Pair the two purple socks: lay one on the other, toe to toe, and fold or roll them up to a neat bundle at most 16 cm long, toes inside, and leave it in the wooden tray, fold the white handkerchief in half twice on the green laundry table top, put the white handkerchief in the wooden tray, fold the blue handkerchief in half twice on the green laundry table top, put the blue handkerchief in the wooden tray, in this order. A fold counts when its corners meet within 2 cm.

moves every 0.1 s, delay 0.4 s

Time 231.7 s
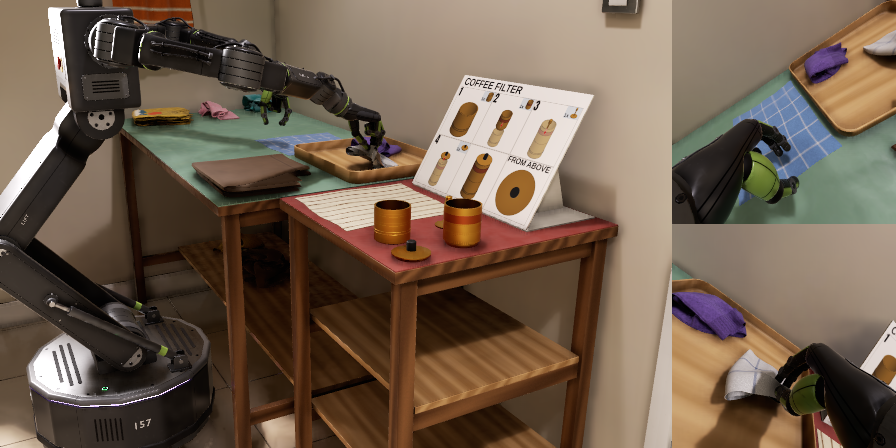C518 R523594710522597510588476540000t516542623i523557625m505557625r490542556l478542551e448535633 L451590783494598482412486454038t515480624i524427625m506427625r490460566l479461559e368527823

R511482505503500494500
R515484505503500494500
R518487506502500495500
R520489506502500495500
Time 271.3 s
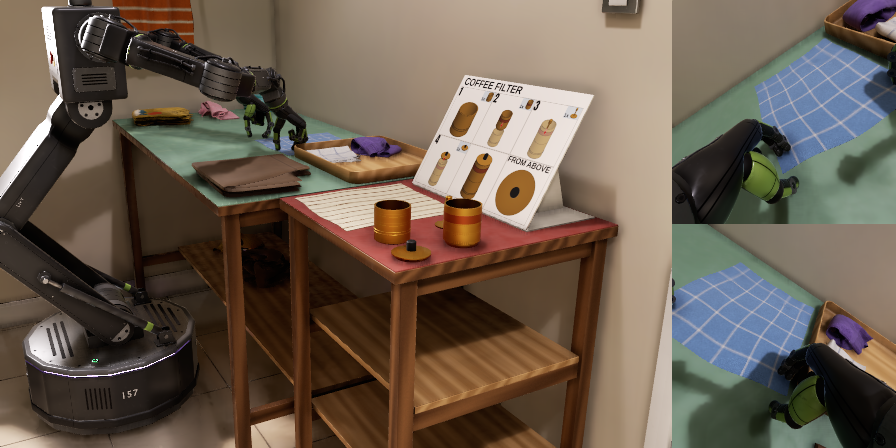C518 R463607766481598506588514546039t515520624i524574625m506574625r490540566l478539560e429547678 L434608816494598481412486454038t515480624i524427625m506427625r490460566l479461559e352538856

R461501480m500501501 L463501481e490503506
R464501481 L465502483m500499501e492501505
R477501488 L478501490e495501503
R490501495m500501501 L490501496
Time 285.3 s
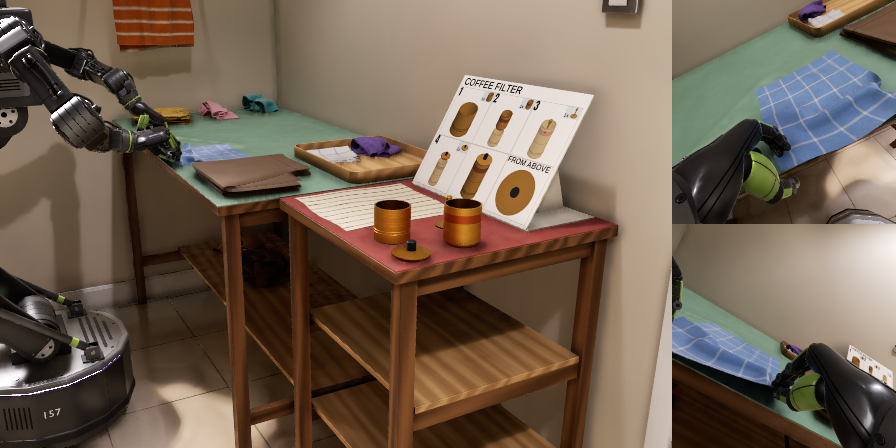C518 R386605727552574543567434534000t516540625i525548625m508548626r490543556l478541551e359563626 L358608776499597475412487455038t515480624i524426626m506428625r491460566l479461560e291551837

L498503502
Lm500492503
R500499501
hold
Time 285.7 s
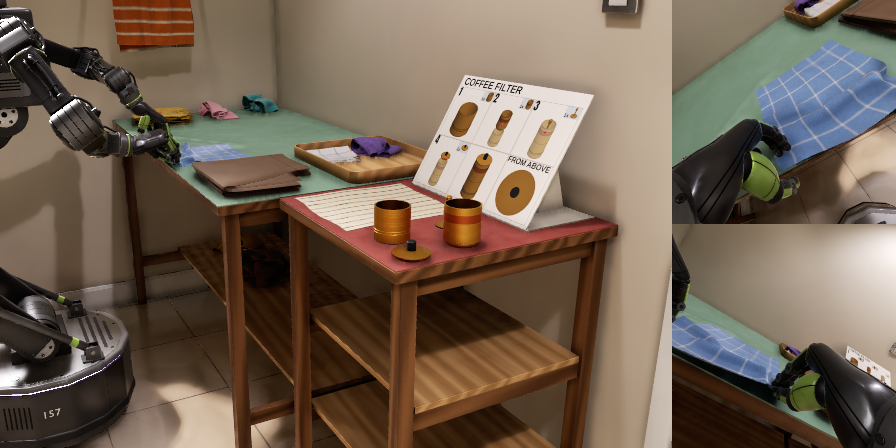C518 R387606726552573543566433534000t516540625i525548625m508548626r490543556l478541551e359564626 L358608776495598481412487455038t515480624i524426626m506427625r491460566l479461560e293551837

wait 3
R498500500 L495506500503500495500m500492503
R497500499500500499500 L491507498507500489500e494509499
R495500498 L489508496508499486500m501492503e493513498
R496500498501500499500 L490509497508499485500e492516497
R496500499501500499500 L490510497507500485500m500497501
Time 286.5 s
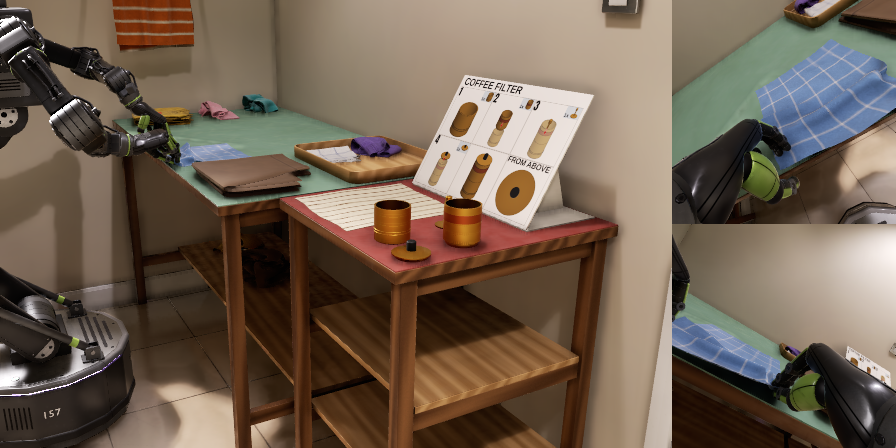C518 R387606727552574543566433534000t516540625i525548625m508548626r490543556l478541551e359564626 L358608776497598482412489455039t515480624i524426626m506426625r491460566l479461560e293551837

R496500499500500499500 L491510497507500486500
R496500499500500499500 L492509497508500486500m499502500
R496501498 L492508497508500486500m499505500
R496500498501500499500 L493508497507500486500m499508499e496515492
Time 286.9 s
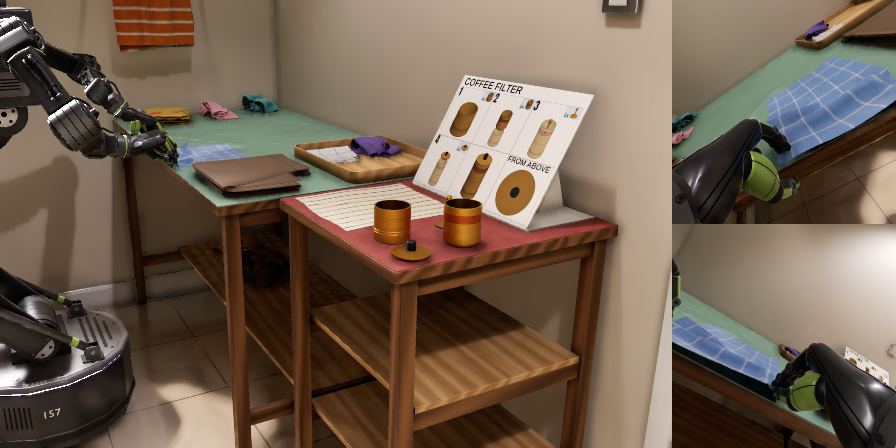C518 R385606726553572544565432533000t516540625i525548625m508548626r490543556l478541551e358564626 L356610775520598495412515454042t515480624i524426626m507420627r491460566l479461560e290555836

R496499498 L493507497507500486500m499509499
R496500498500500499500 L494507498508500485500m499510499
R495500498500500499500 L494507498508500485500m500510498
R495500498500500499500 L494507498508500485500m500510498
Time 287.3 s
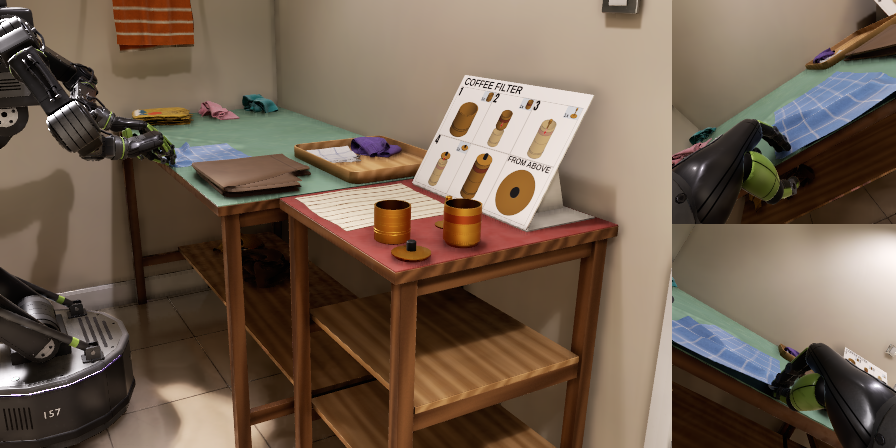C518 R383607725554572544565431533000t516540625i525548625m508548626r490543556l478541551e357564625 L354612774541591506418540458043t515480624i524426626m507418627r491460566l479461560e287563833

R496501498501500499500 L495506498507500486500i500501500m500506498e500512490
L496504498504500492500t500495499i499504499r500500499l500500499
Lt500496500i500505500m500502499
L500500501500500500500t500496500i500504500m500501500
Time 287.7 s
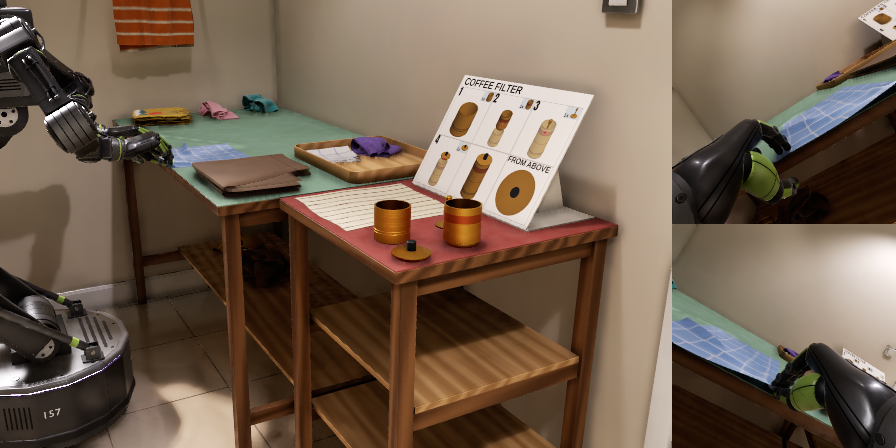C518 R382607724555571544564430533000t516540625i525548625m508548626r490543556l478541551e356565625 L352614774561578516430562464040t515480624i524426626m506423626r491460566l479461560e285570829

L501499502t500499500i500501500m500502500
L502499502t500494499i499505499m500506499r499499499l500499499
L502498502t500497500i500506500m500510500r499500500l500500501
L502498502i500505500m500505500r500500501l500500501
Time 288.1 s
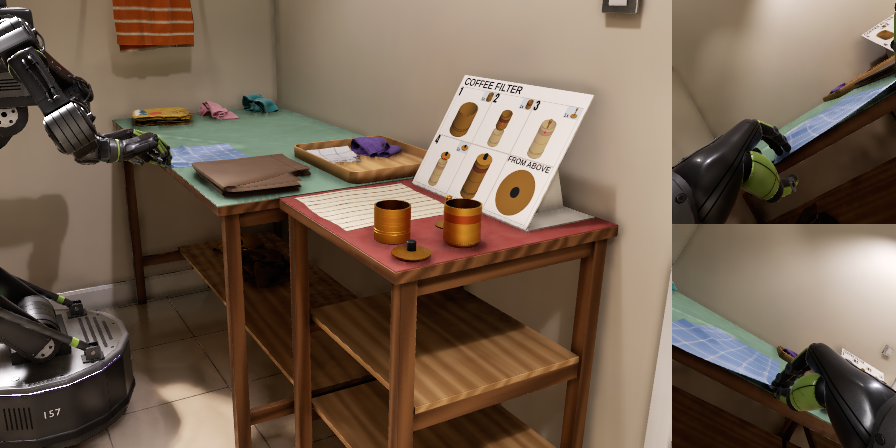C518 R381607724556570545563429532000t516540625i525548625m508548626r490543556l478541551e356565624 L352614773569570520438571468035t515476624i524428626m506425625r491460566l479461559e285573826

L501498501t500499501i500505500m500505500
L501499501t500498501i500506500m500499500
L501498502t500497500m500499500
L501498502t500495500i500506500
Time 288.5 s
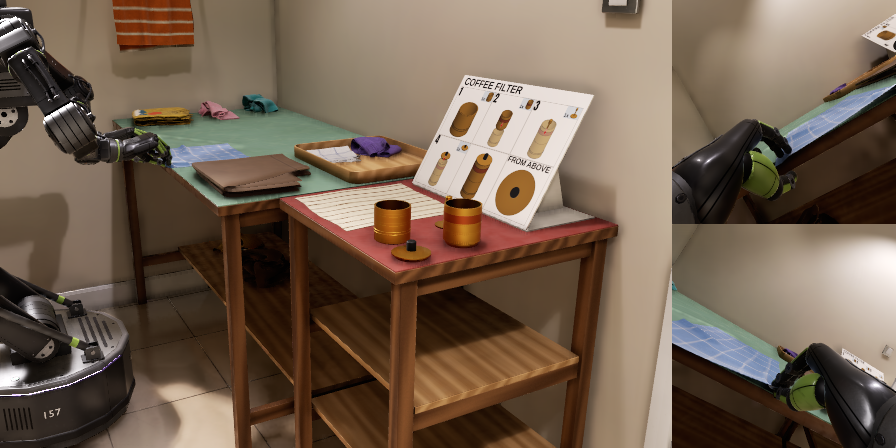C518 R381607724556570545563429532000t516540625i525548625m508548626r490543556l478541551e356565624 L353614774569570520438571468026t515472624i524433626m507430626r490460565l479461559e285573826

L501498501t500495500
L500497501t500498500i499503499m500501500
L499497501t500496499i499505499m500505499r500500499l500500499
L499496500t500496500i500507500m500505500r499500500l501500500
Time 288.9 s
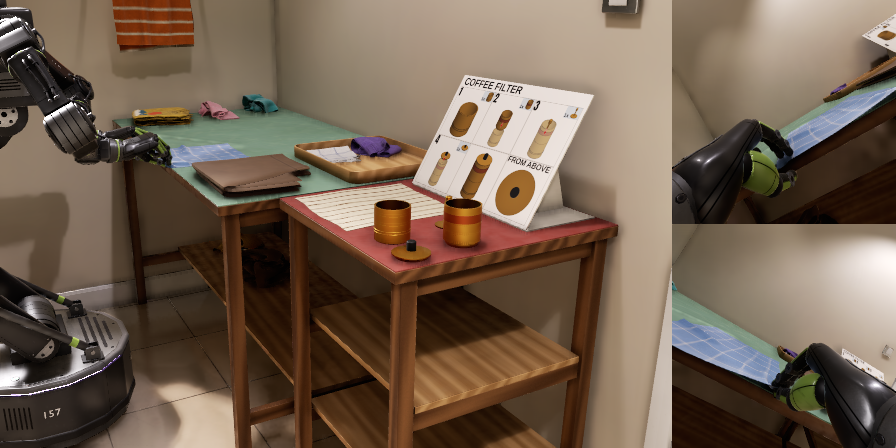C518 R381607724556570545563429532000t516540625i525548625m508548626r490543556l478541551e356565625 L353613774569570520437571468020t515469624i524438626m507430626r490460566l479461560e285572827

L499495499i500505500m500505500
R499499500 L498494499t500497500i500506499m500505500
L498494500t500496500i500506499m500505500
L499495500t500496500m500505500r501500500
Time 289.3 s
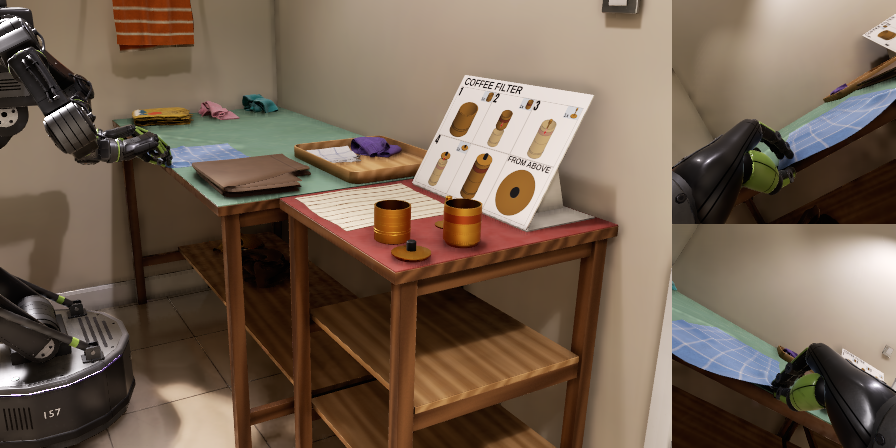C518 R381607724556570545563429532000t516540625i525548625m508548626r490543556l478541551e356565625 L353612774569570520437571468012t515465624i524442625m507433625r490460566l479461559e285572827

L499496500t499496500i500504499m500505500
L499497500t500494500i499504499m500505500
Lt500493500m500505500
Lt501493499m500506500
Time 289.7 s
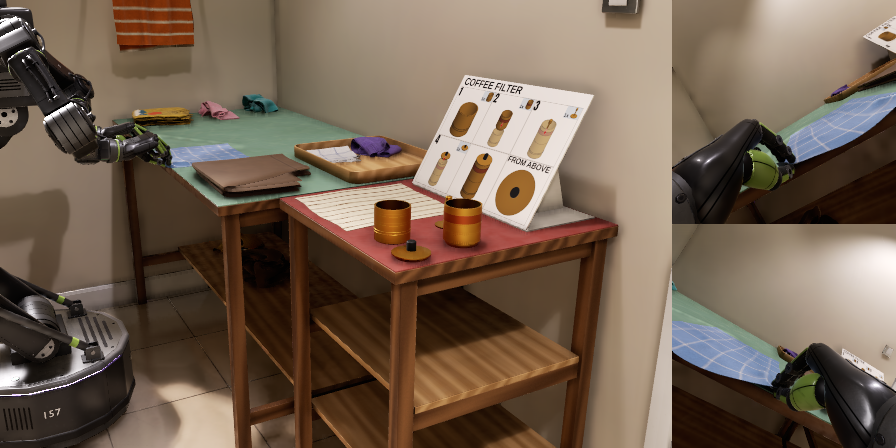C518 R381607724556570545563429532000t516540625i525548625m508548626r490543556l478541551e356565624 L353610774569570520437571468002t515461625i524449625m507440625r490460566l479461560e285571827

Lm500506500
Lm500507499
Lt501490498m499504498
L500499500t502483495i498506498m499506496r500499498l500500498
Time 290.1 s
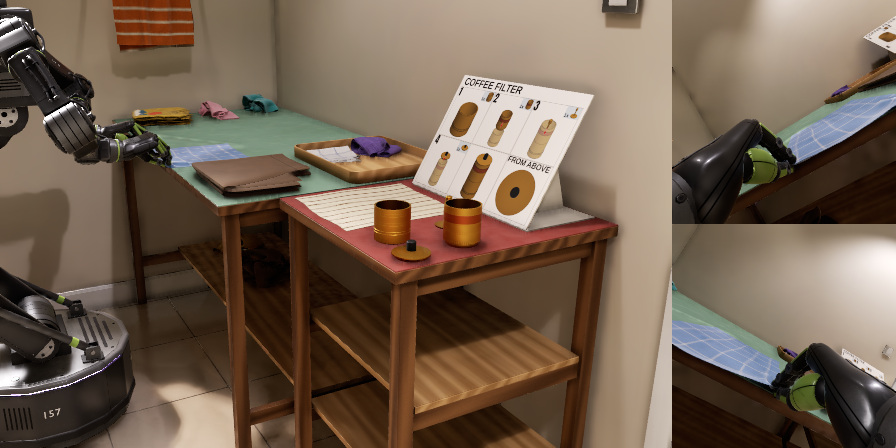C518 R381607724556570545563429532000t516540625i525548625m508548626r490543556l478541551e356565624 L353609774569570520437571468000t514459626i525450626m507445626r491460566l479461560e285571828

Lt502477492i497509497m499509494r500500497
L499498500t503476491i496510496m499511494l500500497
Lr499500497
L499499500l501500497
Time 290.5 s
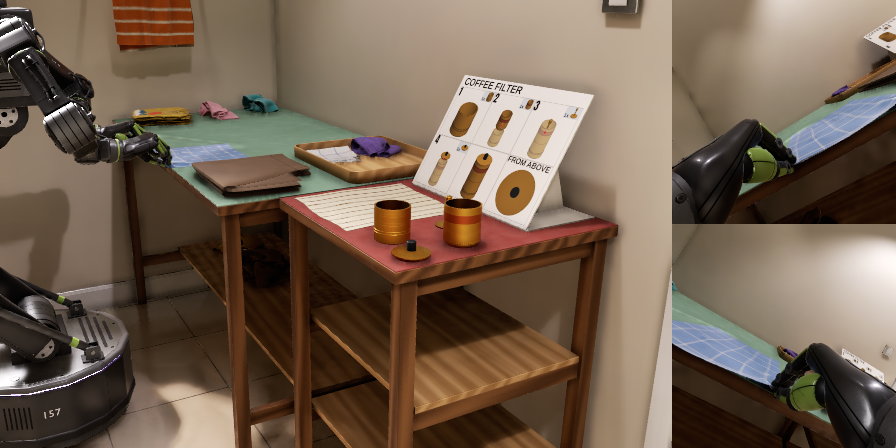C518 R381607724556570545563429532000t516540625i525548625m508548626r490543556l478541551e356565624 L353609774569570520437571468000t514459626i525450626m507447627r491460566l479461559e285571828

Lt503478492r500500497
Lr500500497l500499498
Ll500500498
Lr500499497l500499498
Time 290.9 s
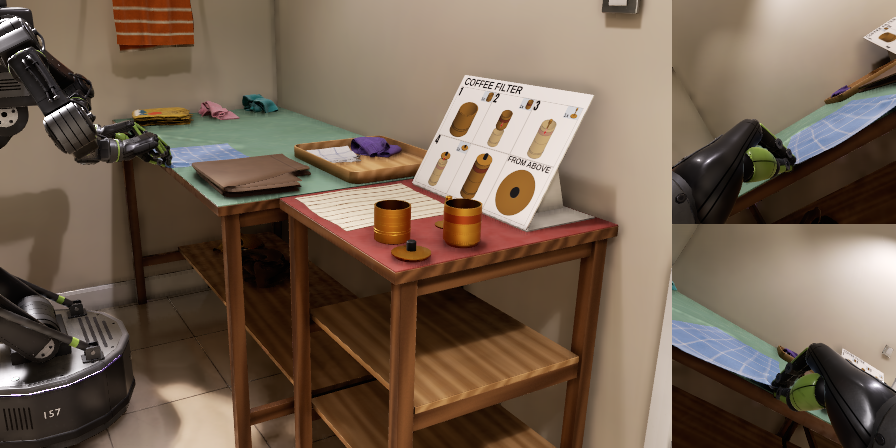C518 R381607724556570545563429532000t516540625i525548625m508548626r490543556l478541551e356565624 L353609774569570520437571468000t514456625i524450626m507446627r490460562l479461556e285571828

L498500499l500499498
L495500498r500499498
L493501497r500499499l500499499e493506498
L491501496e490508497
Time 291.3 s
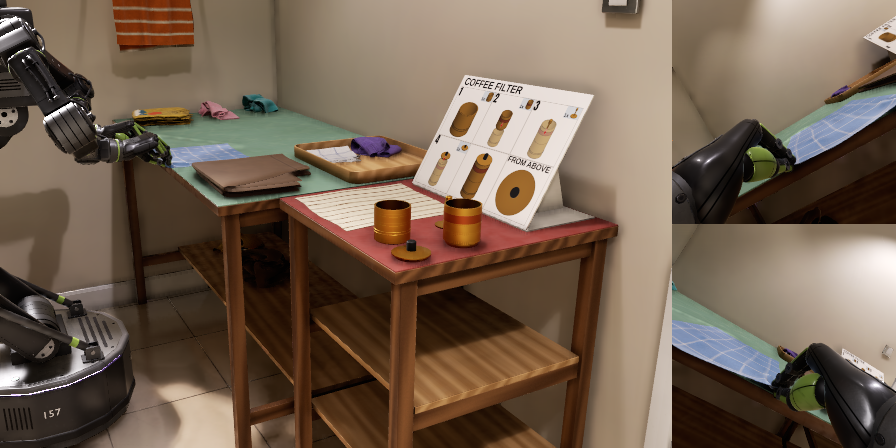C518 R381607724556570545563429532000t516540625i525548625m508548626r490543556l478541551e356565624 L353609774569570520437571468000t514456625i524450626m507446627r490460559l479460553e285571828

L493500497r499499499l500499499e492506498
Lr499499499
L499499500r500499499
hold
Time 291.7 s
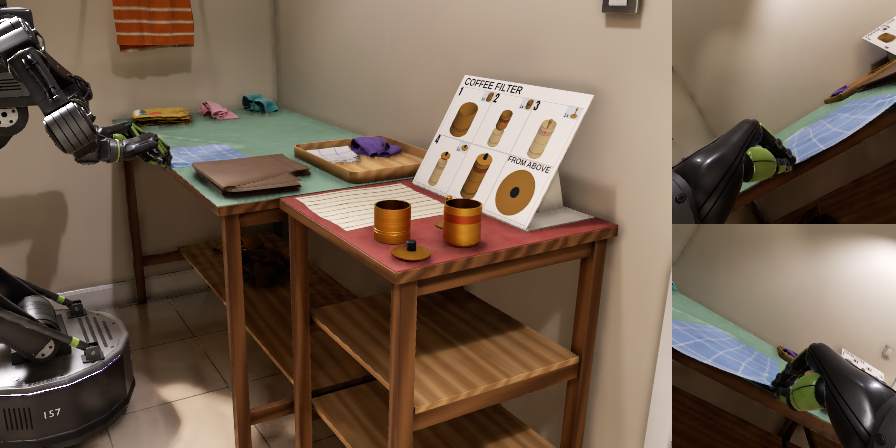C518 R381607724556570545563429532000t516540625i525548625m508548626r490543556l478541551e356565624 L351609773569570520437571468000t514456625i524450626m507446627r490459557l478459551e284572827

hold
L500500501t503481493i497508497m498510495r500500501l500500501
L501499501t502493497i499499500m499503497r500500503l501501504
L503499502t501507499i500492500m500495498r500502508l501502506
L504500503t502511499i500488500m500492499r500501506l501502506
L505500504t501512499i500490499m500492500r500501503
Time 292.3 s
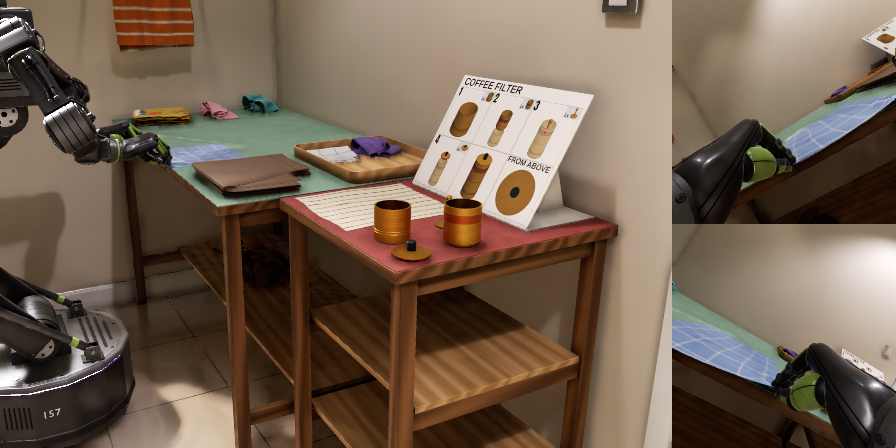C518 R381607724556570545563429532000t516540625i525548625m508548626r490543556l478541551e356565624 L349609772569570520437571468000t514456625i524450626m507446627r490458556l478458551e282574827

L507500504t500507500m500496501r500500502l500501503
L508500504m500499500r500500502
L507500504t500494500i500504500m500505500r500501503
hold
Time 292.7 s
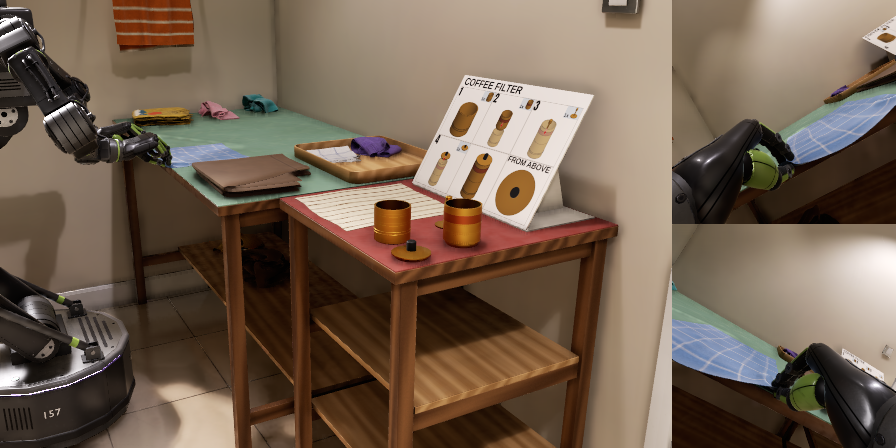C518 R381607724556570545563429532000t516540625i525548625m508548626r490543556l478541551e356565624 L351609773569570520437571468011t515466624i523440625m506439625r490459563l479460558e282573827

L499499501i500505500m500505500r500500501
L497499499t500496500i500505500m500505500
L496499499t500496500i500505500m500505500
L497499499t500496500i500505500m500505500
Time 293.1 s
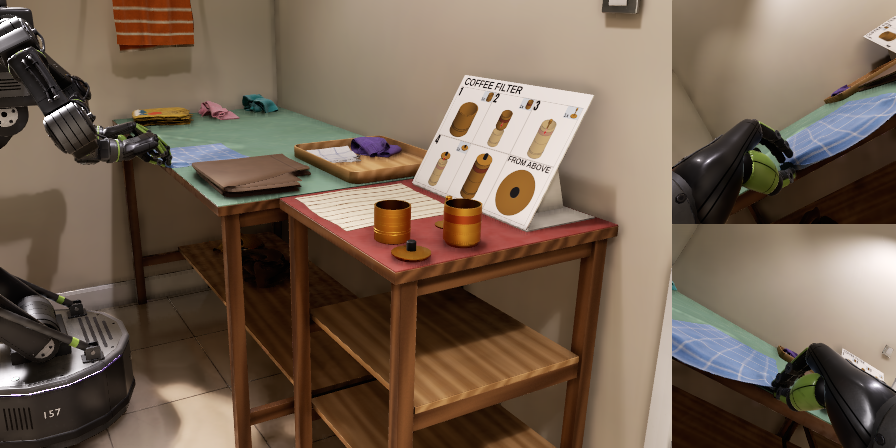C518 R381607724556570545563429532000t516540625i525548625m508548626r490543556l478541551e356565624 L354610774569570520437571468010t515466624i524440625m506441625r490460566l479461560e283573827

L498498499t500496500i500505500m500506500
Lt500495500i500506499m500506500
L499498500t500493500
Lt500494499i499502499m500504498
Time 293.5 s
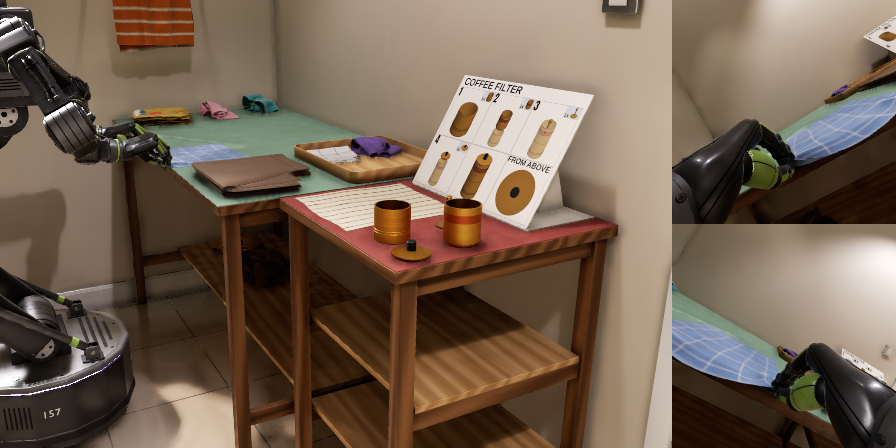C518 R381607724556570545563429532000t516540625i525548625m508548626r490543556l478541551e356565624 L353610774569570520437571468000t515460624i524447626m506447626r490460566l479461560e282573827

Lt501489496i498505498m499508496r500500499l500500499
Lt501481493i497510496m498512494r500500497l501500497
Lt502476491i497512495m498513493
Lt502477492r500500497l501499497
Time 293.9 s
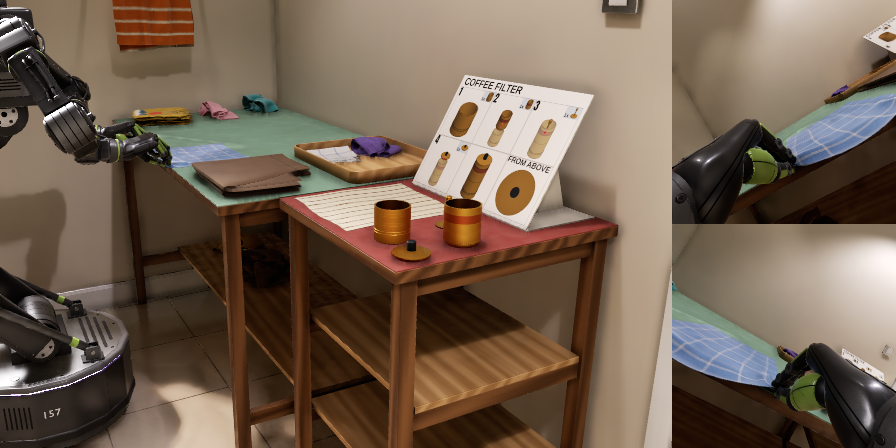C518 R381607724556570545563429532000t516540625i525548625m508548626r490543556l478541551e356565624 L353609774569570520437571468000t515460626i525450626m507449628r490460566l479461560e282573827

Li496510496r500500497
Li495509496l500500498
Lr500500497l500500498
Ll500500498
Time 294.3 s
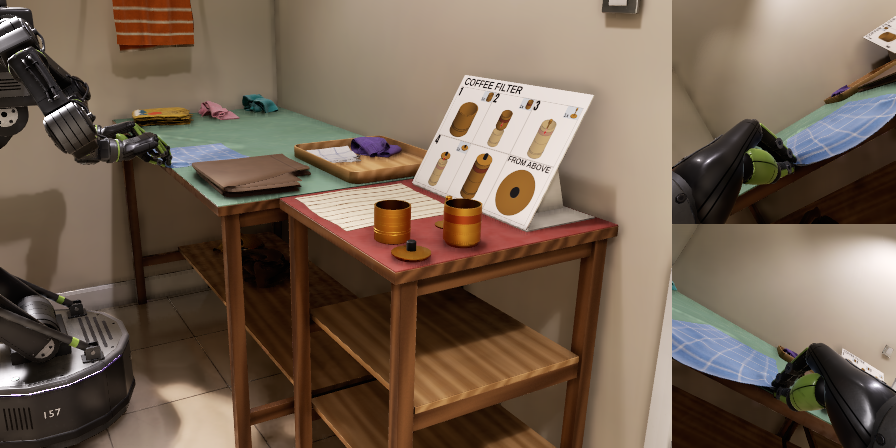C518 R381607724556570545563429532000t516540625i525548625m508548626r490543556l478541551e356565624 L353609774569570520437571468000t516459626i526452625m508450627r490460564l479461557e282573827

Lr500500497l500499498
Ll500499498
Lr499499498
Ll500499499
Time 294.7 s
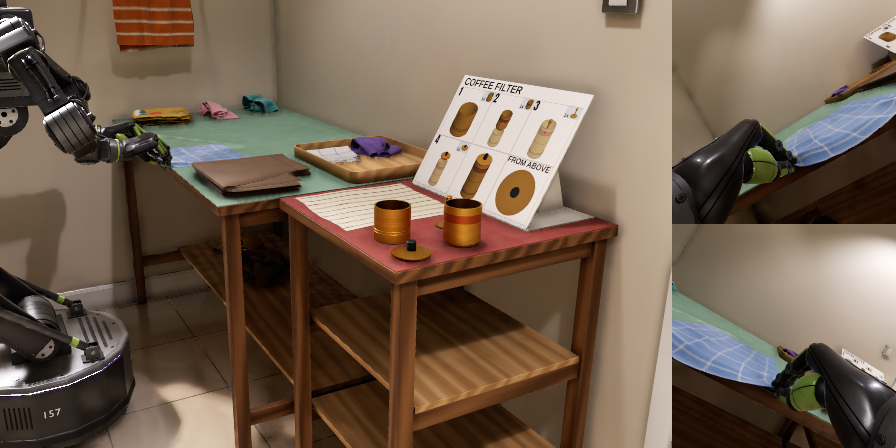C518 R381607724556570545563429532000t516540625i525548625m508548626r490543556l478541551e356565624 L353609774569570520437571468000t516459626i525452625m508451627r491460560l479460554e282573827

Ll500499499
Lr500499499
hold
Lr500498499
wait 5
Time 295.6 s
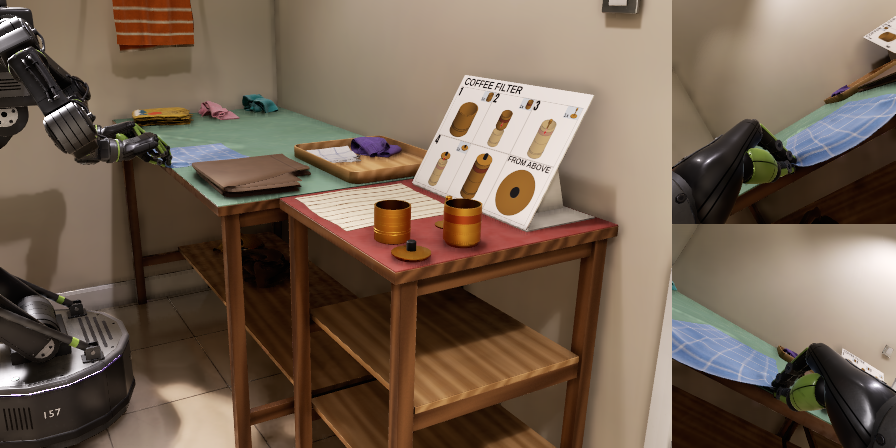C518 R381607724556570545563429532000t516540625i525548625m508548626r490543556l478541551e356565624 L353609774569570520437571468000t516459626i525452625m508451627r490457556l478458551e282573827

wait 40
R504492503498500503500 L504491502498500503500
R508484505496500506500 L508483504496500507500e507487508
R509481507496500508500 L510479505496500508500e509484509
R509482507496500508500 L510480504496500508500e508485508
R511481507495500508500 L512479506495500509500e507484507
R514480508494499509500 L514478508495500510500e509480509
R519478511494499512500 L519477511494500511500
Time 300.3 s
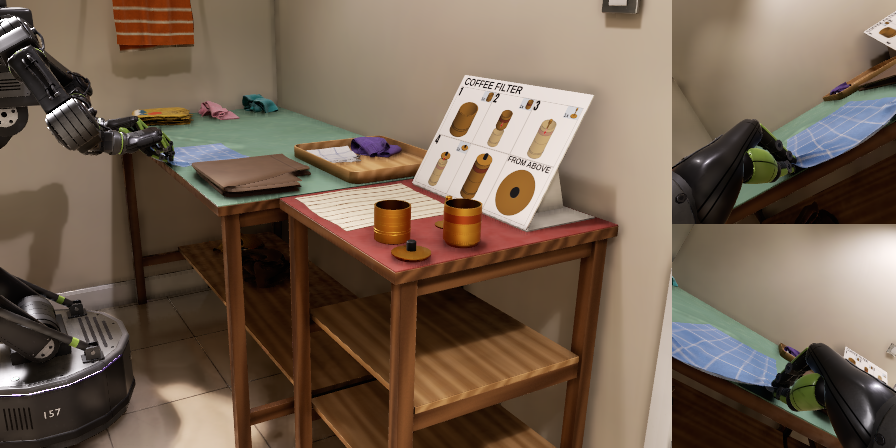C518 R384603725550576541569436535000t516540625i525548625m508548626r490543556l478541551e358562625 L356604775563576517432564465000t516459626i525452625m508451627r490457556l478458551e284569830

R523477513493500514500e523478513 L524476512493500513500
R527480515492500515500 L528479515492500515500
R530484516491500515500 L530483516492500516500
R531488517492500516500 L531487517492500516500
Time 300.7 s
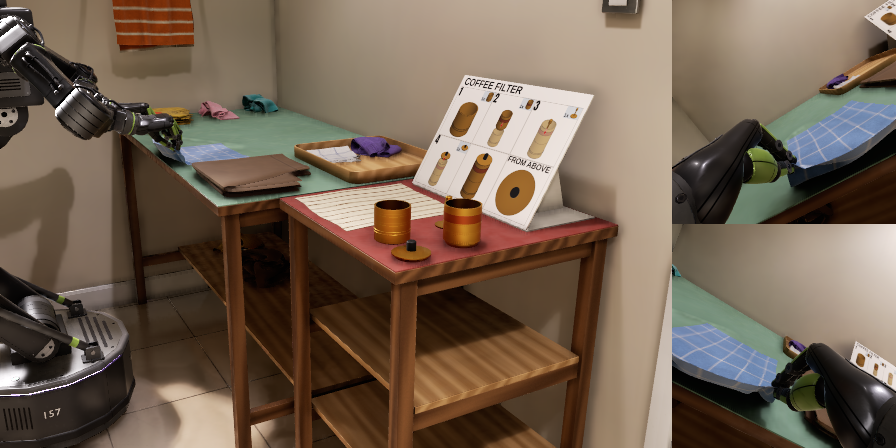C518 R390595729538586535577450540000t516540625i525548625m508548626r490543556l478541551e365556627 L362595778551586510423550460000t516459626i525452625m508451627r490457556l478458551e288560834

R529491517493500515500 L530491516492500514500e515478500
R518494511495499509500 L518495510495500509500
L505497503498500503500
R498499499500500501500 L498498500
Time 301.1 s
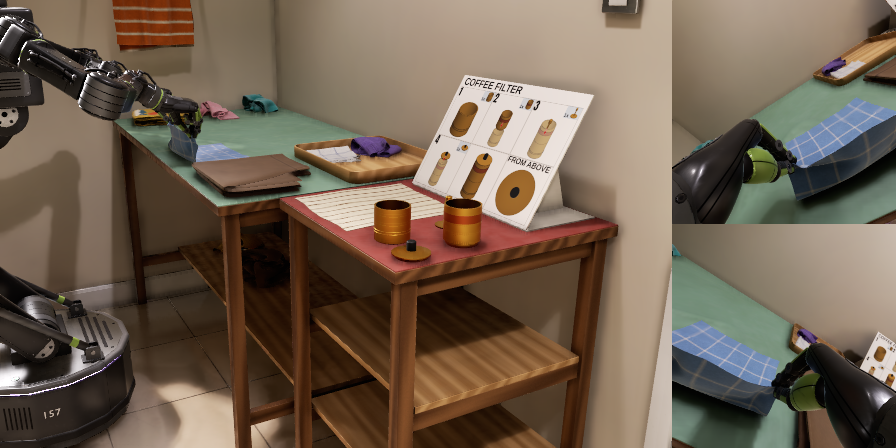C518 R403588735517596524586473544000t516540625i525548625m508548626r490543556l478541551e375548636 L375588785529596500414526456000t516459626i525452625m508451627r490457556l478458551e294549837

hold
hold
hold
hold
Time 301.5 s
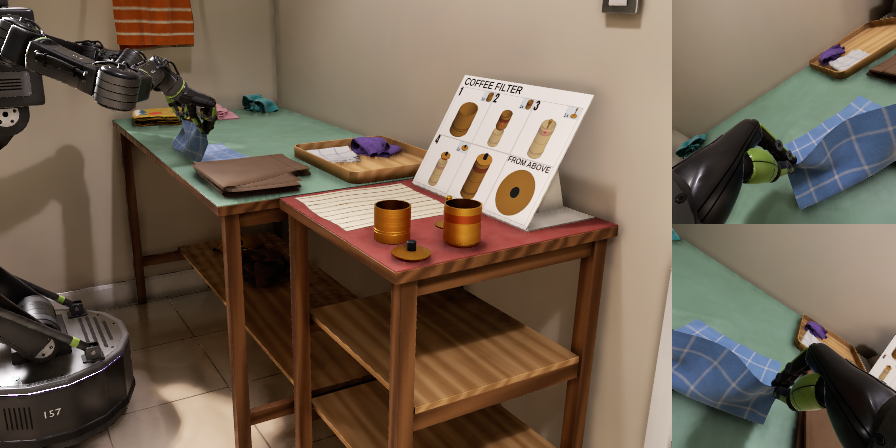C518 R408587738509598520587483546000t516540625i525548625m508548626r490543556l478541551e378545640 L380587787521598495412517455000t516459626i525452625m508450627r490457556l478458551e296545837

hold
hold
hold
hold
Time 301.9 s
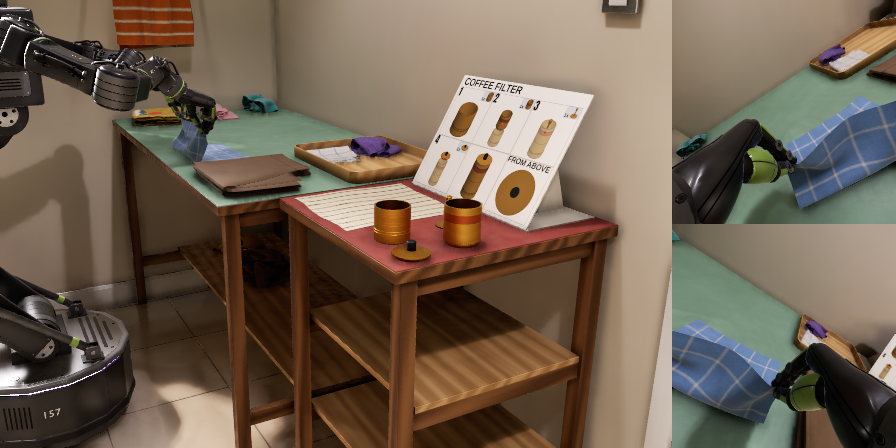C518 R407587738509598520588483545000t516540625i525548625m508548626r490543556l478541551e378545640 L379587787522598495412517455000t516459626i525452625m508450627r490457556l478458551e296545837

R514504508496500506500 L511504507497500507500
R528509517493500512500 L522509515493500513500
R533511521493500515500 L527511517492500515500
R532512519493500514500 L526512516492500514500
R527514516494500512500e510496537 L523513513493500512500
R522516512494500510500 L520517512495500510500
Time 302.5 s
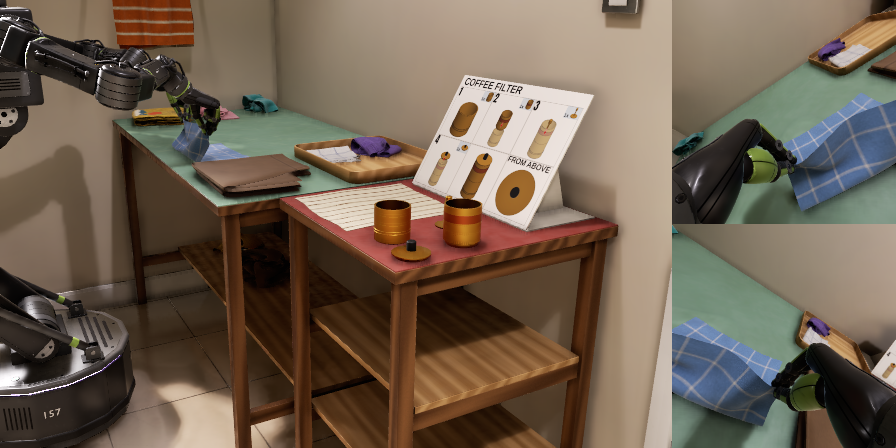C518 R413589741500599515589493546000t516540625i525549625m508548626r490543556l478541551e380545646 L384590790512599491411507454000t516459626i525452625m508450627r490457556l478458551e299544835

R520518510495500508500 L519518511496500508500
R519518510496500507500 L518518510496500507500
R515516508497501506500 L515516508497499506500
R512513506498501504500 L512513506498499504500
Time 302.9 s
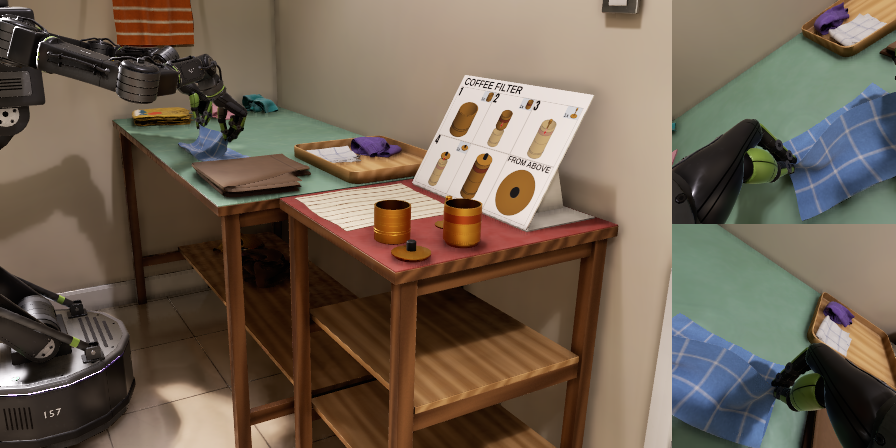C518 R425596748480598505588516545000t516540625i525549625m508547626r490543556l478541551e385544662 L394597796493598481412484455000t516459626i525452625m508450627r490457556l478458551e307543830

R509512505498500503500 L509512505498500503500
R508510505498500502500i496490496 L507511505498500503500
R505506503t501513495i497495498m498497497r500499502l500500501 L504506503t500485495i497503499m498505496r500501502l500501501
R501501501500500500500t500500498i500505500m499507499r500499504l500499503 L501501501t499500498i500492502m499495498r500501504l500501503
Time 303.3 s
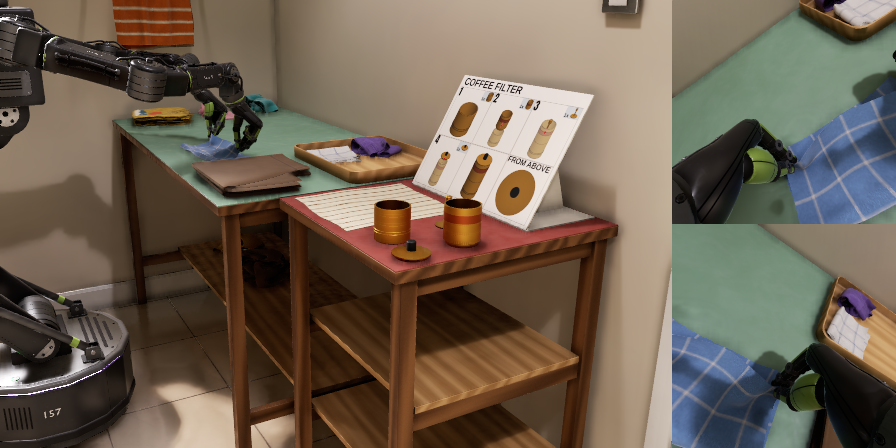C518 R432604751470595501586527544000t516541625i525549625m508547626r490543556l478541551e385546675 L401604799483596476414474455000t516459626i525452625m508450627r490457556l478458551e314545823

Rt499491499i500514501m500516500r500497507l501498507 Lt499510499i498492500m499487499r500503507l501503506
Rt500490500i500514500m500515500r500498507l500499504 Lt499512499i499486500m499488499r500502507l501502507
R499499499i499509498r500499505 Lm499491500
Ri499504499m499503500l500500502 Lt500504500i500493500m499497500
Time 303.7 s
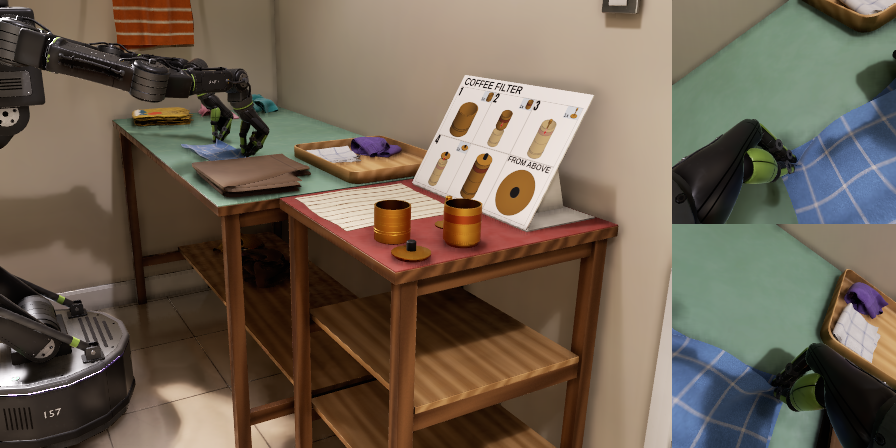C518 R434607753468595499585530544000t515540625i524549625m507548625r490542557l478541552e385546680 L403607801480594474415470456000t516459626i525450626m508449627r490458557l478459552e316546820

Rt500499500m499500500r500500502 Lr500500502
R499497500t500496500i500505500m500503500r500500501 L499497500t500504500i500496500m500496500r500500501
R502490501l500500501 L502490501
R504483502 L505483502
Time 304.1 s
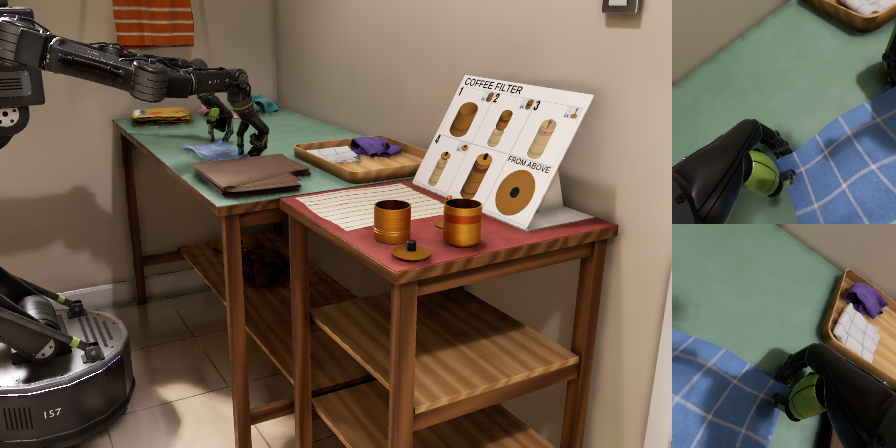C518 R434607753468595499585529544017t515531624i524562625m507564625r490540565l478540557e385546680 L403607801481595474415471456018t515470624i523437626m506436625r490460565l479461559e316546820

R504480500 L504480501500500499500
R502480494501500499500t500494500i500505500m500506500l501499501 L502481498t500505500i500495500m500496500e504490500
R496481483503501499500t500493500i500506500m500507500 L498484490499500497500t500506500i500494500m500494500e499492505
R491483472504501498500 L494487482498499495500
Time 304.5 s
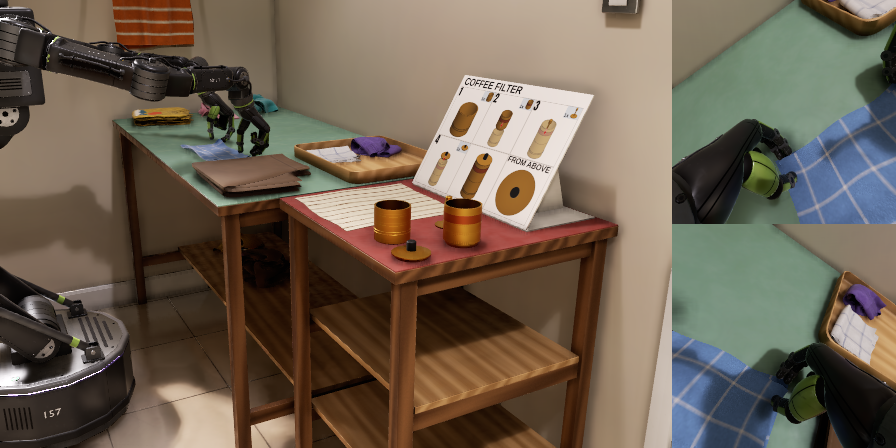C518 R435604753468595499585529544025t515527624i524567625m506567625r490540566l478540559e385545681 L405604801481595474415471456026t515474625i523433626m506432625r490460566l479461559e317544819

R487484463504501498500 L491488476498499494500
R484485459505501498500e494496446 L489490473498499494500
R484485458506500498500 L488491472498499494500
R484485458506500498500 L488491472497499494500
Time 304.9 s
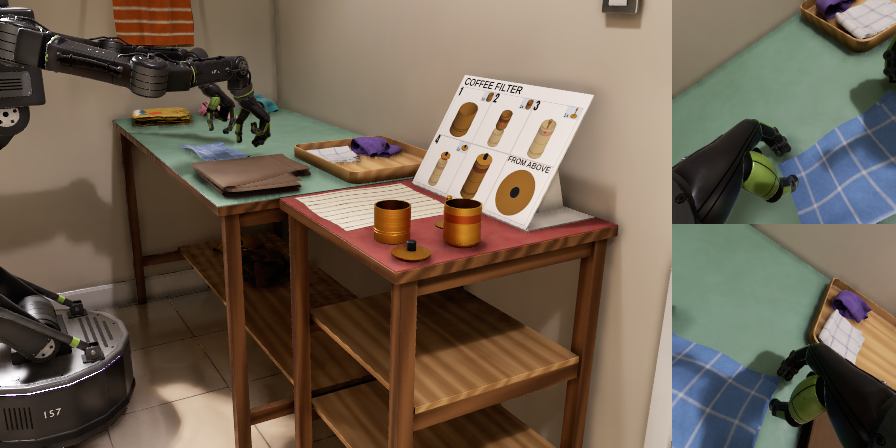C518 R435597749469595502586527544036t515521624i524572625m506573625r490540566l479539560e386543675 L405598799484595473414473456036t514478625i523428626m506428625r490460566l479461559e317542821

R483485458505501499500 L489490472497499493500
R483485458505501499500 L490491471497499493500
R483489461506501500500 L494494466496499495500
R484492464506501501500 L498498460496499496500
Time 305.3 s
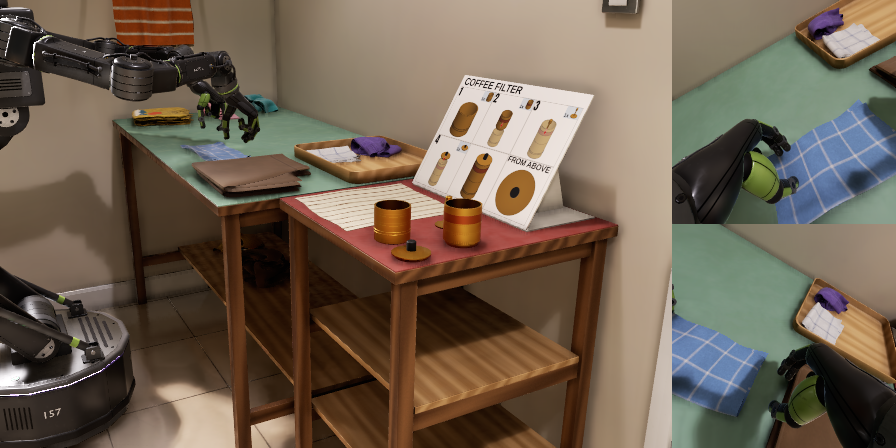C518 R428590729474596511587519545039t515520624i524573625m506574625r490540566l479539560e381541646 L401593785495595470413481455038t514480625i523427626m506426625r490460566l479461559e313543825

R485495469507501502500 L503501457496499496500e514507482
R486498474507501503500 L506503456495499497500e516507478
R486499475506501504500 L507504456495500497500e516509475
R485499475506500504500 L507504456495500497500e515510474
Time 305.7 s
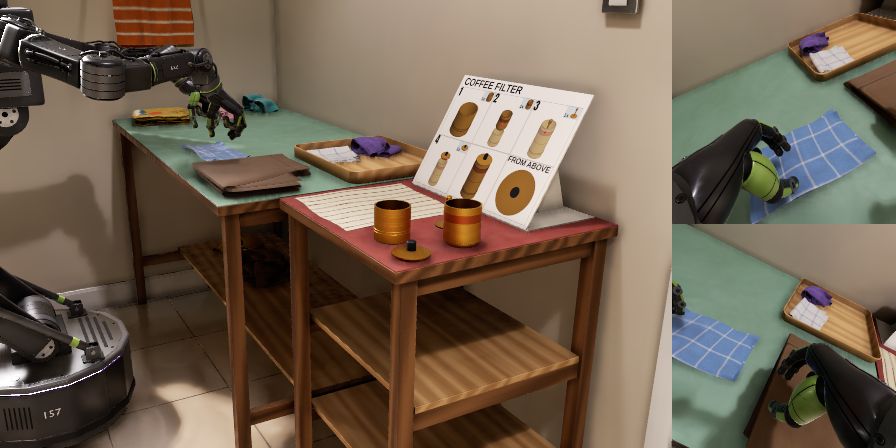C518 R422585712475595519588514545039t515520624i524573625m506574625r490540566l479539560e371537626 L399591770503594465412486454038t514480625i523427626m506426625r490460566l479461559e313546823

R485499475507500504500 L507504456495499497500e515509472
R486499477506501504500 L506503459495499497500
R491498486 L503501474
R496499496501500501500
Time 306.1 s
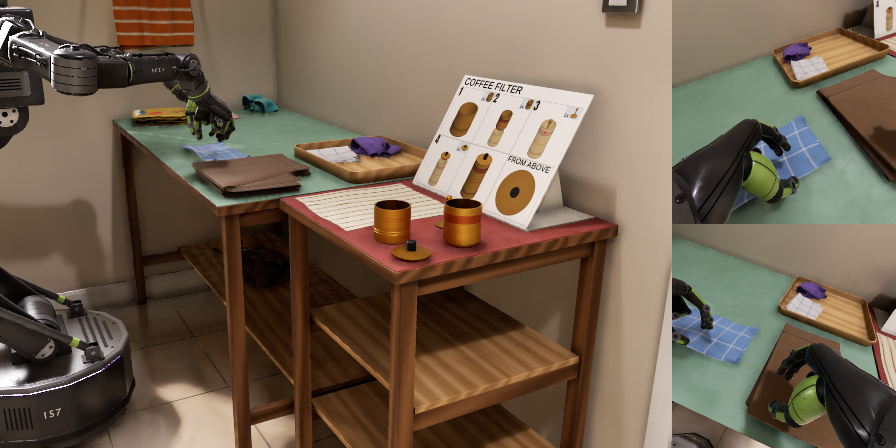C518 R416585700471591529588514545039t515520624i524573625m506574625r490540566l479539560e362533615 L402593750507591458412486455038t514480625i523427626m506426625r490460566l479461559e320550813

hold
L499499502
hold
hold
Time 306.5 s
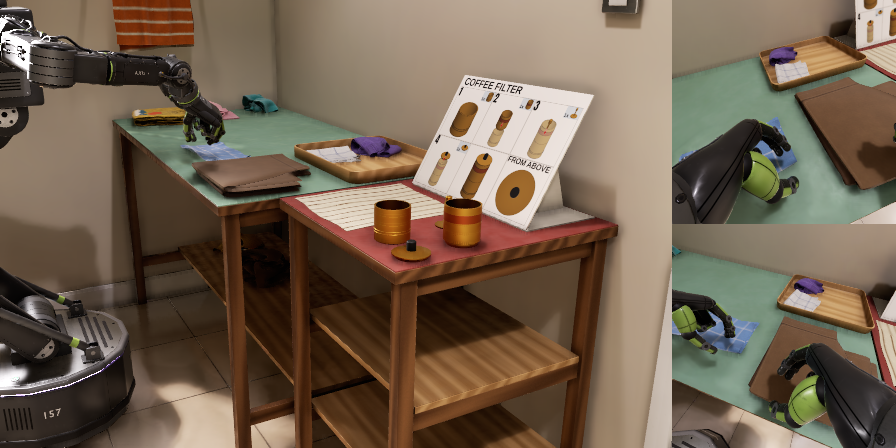C518 R412585694468588535588514545039t515520624i524573625m506574625r490540566l479539560e356529610 L404594738510588454412486455038t514480625i523427626m506426625r490460566l479461559e324552805

R498498499 L498498499
hold
hold
hold
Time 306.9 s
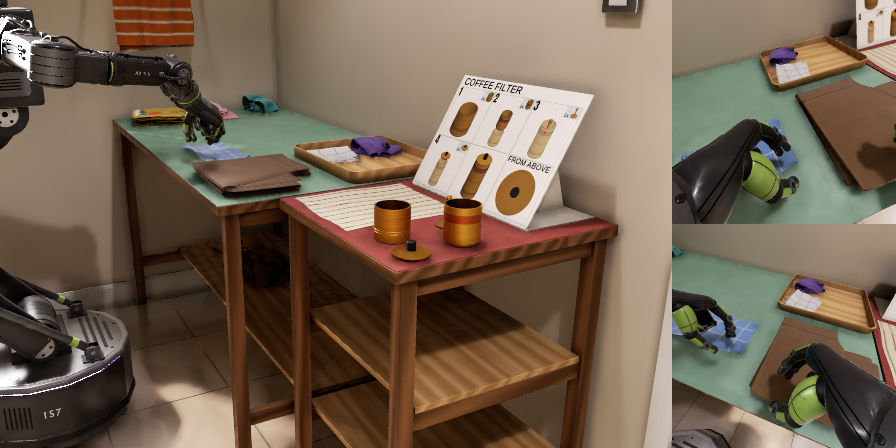C518 R412585694468588535588514545039t515520624i524573625m506574625r490540566l479539560e356529610 L404594738510588454412486455038t514480625i523427626m506426625r490460566l479461559e324552805

R505499513497500498500 L496498520502500501500
R512499524494499497500 L493497540504500502500
R515500531493499496500 L493497549505501503500e487489528
R515500530493499496500 L492497548505501503500
R514500528493499496500 L492497546505501503500
